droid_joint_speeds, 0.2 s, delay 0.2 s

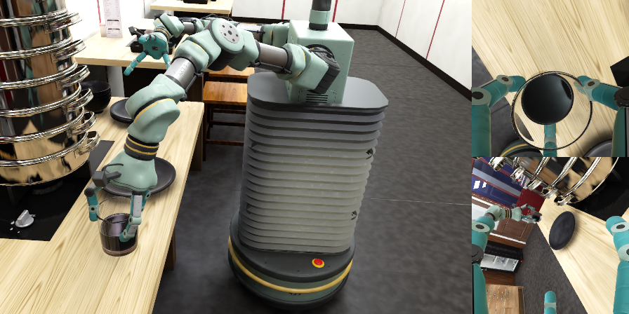R joints 87 26 -78 86 139 -42 148, 573 99 229, 10 95 -29, -4 -29 -96, 142, tips 0 -82 147, 71 41 147, -71 41 146. L joints 115 31 116 55 -96 -69 122, 490 731 105, 30 20 -93, 95 4 31, 72, tips 0 43 146, 37 -22 146, -41 -24 146. Torso joints 194. Camera 267 1314 603, 0 -87 -50, -100 -3 5

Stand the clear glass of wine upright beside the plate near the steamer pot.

[0.00, 0.00, 0.00, 0.00, 0.00, 0.00, 0.00, 0.00, 0.000, 0.000, 0.000, 0.000, 0.000, 0.000, 0.000, 0.000, 0.000, 0.00, 0.00, 0.00, 0.00, 0.00, 0.00, 0.00, 0.59, 0.000, 0.000, 0.000, 0.000, 0.000, 0.000, 0.000, 0.000, 0.000, 0.000]
